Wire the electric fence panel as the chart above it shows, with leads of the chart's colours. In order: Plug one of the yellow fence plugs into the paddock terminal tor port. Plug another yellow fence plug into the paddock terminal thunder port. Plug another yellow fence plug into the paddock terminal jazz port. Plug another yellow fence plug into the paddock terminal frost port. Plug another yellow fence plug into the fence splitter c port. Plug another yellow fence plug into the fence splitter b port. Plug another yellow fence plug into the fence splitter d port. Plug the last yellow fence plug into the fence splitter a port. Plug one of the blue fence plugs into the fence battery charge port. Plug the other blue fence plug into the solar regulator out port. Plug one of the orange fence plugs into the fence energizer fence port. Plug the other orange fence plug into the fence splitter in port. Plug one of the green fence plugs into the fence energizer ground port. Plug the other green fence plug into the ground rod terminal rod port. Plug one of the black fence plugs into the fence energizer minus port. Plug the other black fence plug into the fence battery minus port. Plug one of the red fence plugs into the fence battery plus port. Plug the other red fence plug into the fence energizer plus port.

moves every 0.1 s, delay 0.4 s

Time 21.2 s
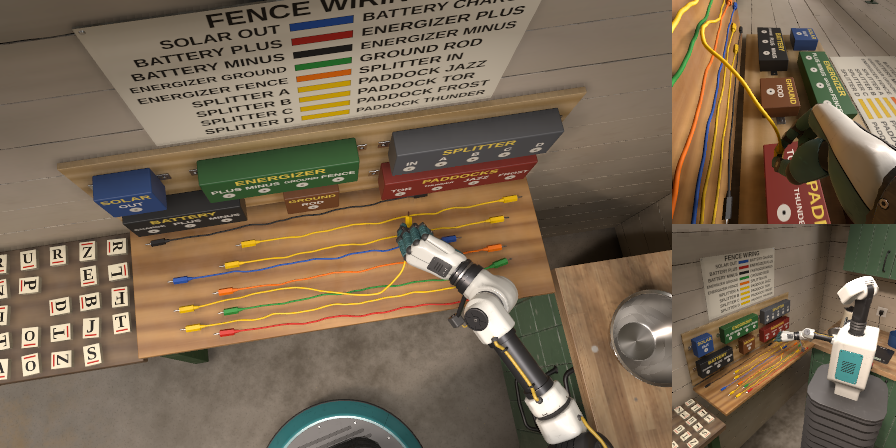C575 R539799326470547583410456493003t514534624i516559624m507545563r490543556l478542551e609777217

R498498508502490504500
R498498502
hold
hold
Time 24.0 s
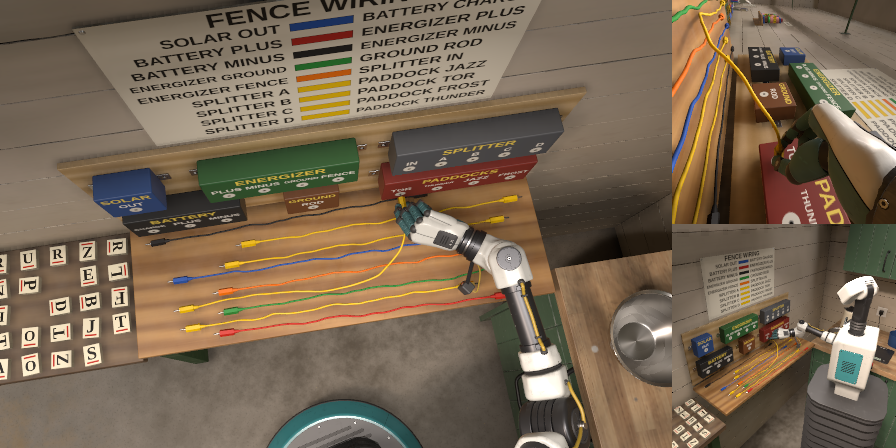C575 R537799336452543576417450475002t515535624i516558624m507545563r490543556l478542551e598779230

R498499509
R498499509t502533484
hold
R497500508
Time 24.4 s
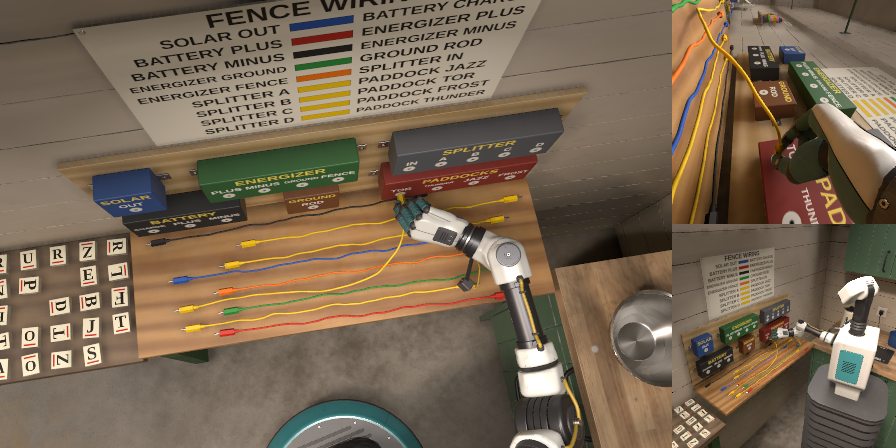C575 R536799338451542576417450475000t517536623i516558624m507545563r490543556l478542551e595779232

hold
Rt502533483
hold
hold
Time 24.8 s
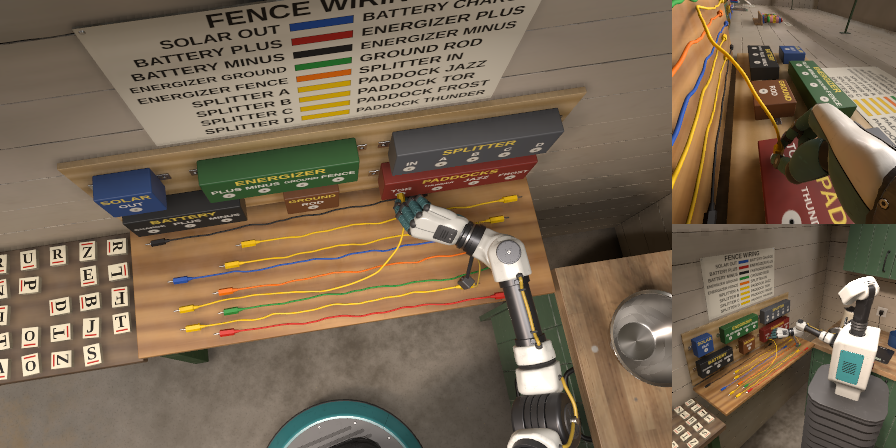C575 R536799338451543576417450475000t517536623i517558624m507545563r490543556l478542551e594779233

R498500504t501527488i504474488
R498499500t500520492i503480492
R498499499t500516494i502484494
R498500498t499513496i500487495
R498500497t500510497i496489496
R498499497t501509497i499490496
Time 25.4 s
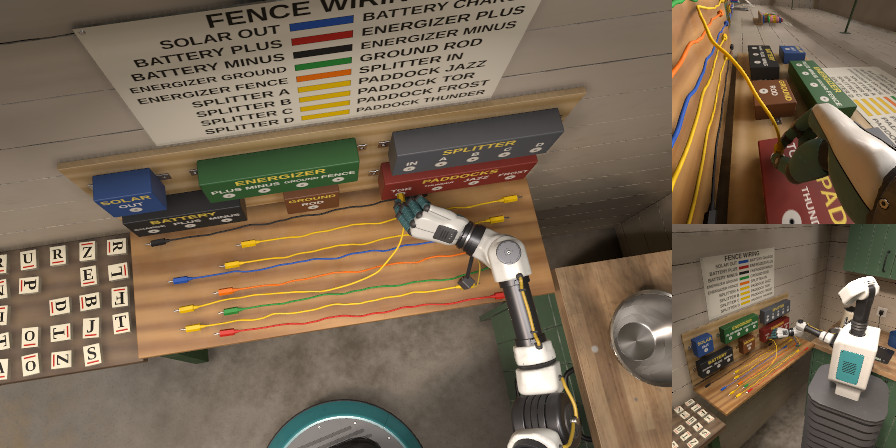C575 R536799338452543576417450475000t518537623i518558625m507545563r490543556l478542551e595779233

Rt502509497i500492497
R499498498t502505499i500496499
Rt502503500i500498500m500500502r500499501l500499501
Rt502503499m500499503r500499503l500499502
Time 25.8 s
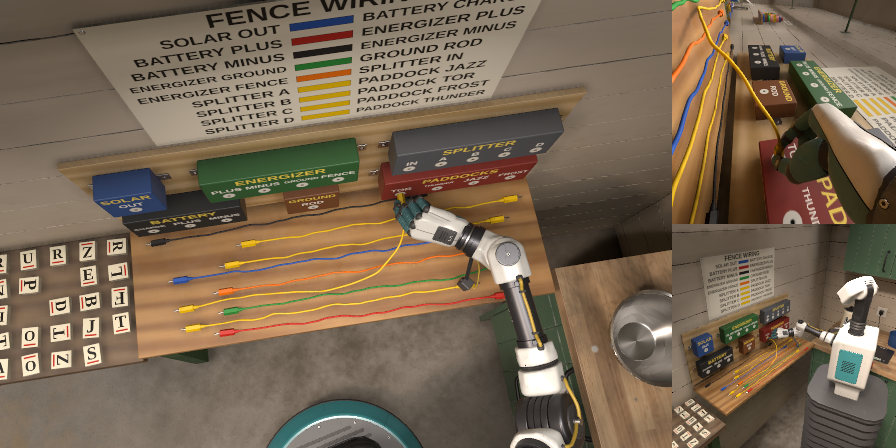C575 R536799338452543577417450475002t516535624i516559625m507545563r490543556l478542551e596779232

Rm499499504r500499503l501499503
Rr500499503
Rt501505499i500496499m500500502
hold
R499498498
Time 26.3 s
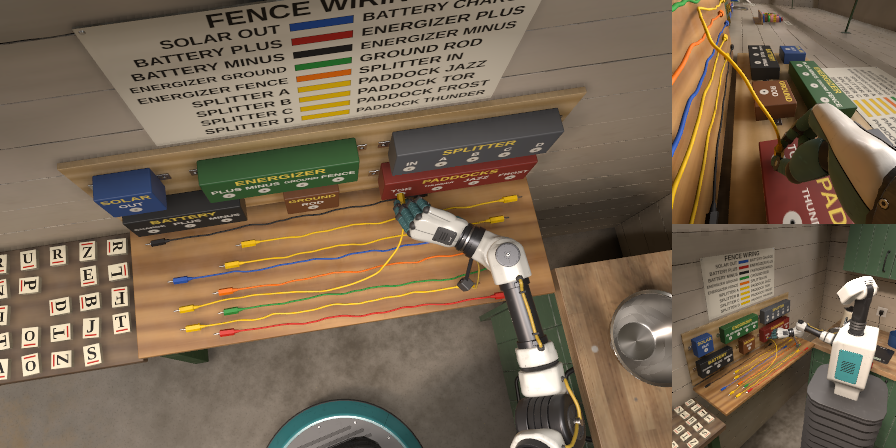C575 R536799338452542577417450475003t516534624i516560625m507544565r490542558l478541553e596779231

R500498497
hold
R499498498
hold
hold
